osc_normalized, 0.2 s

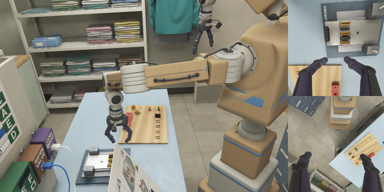R 343 -50 393, 0 0 -100, 0 100 0, 126, tips 0 -74 146, 0 74 147. L 380 500 91, 1 1 -100, 68 74 1, 42, tips 0 29 146, 0 -30 146. Base. Camera -312 919 780, 66 -56 -50, -67 -74 -5

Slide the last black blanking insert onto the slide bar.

[0.002, 0.001, -0.001, 0.000, 0.000, 0.000, -1.00, 0.000, 0.000, 0.000, 0.000, 0.000, 0.000, 0.075, -0.285, 0.007, -0.007, -0.004, -0.020, 0.34, 0.000, 0.000, 0.000, 0.000, 0.000, 0.000, 0.000, 0.000, 0.000]
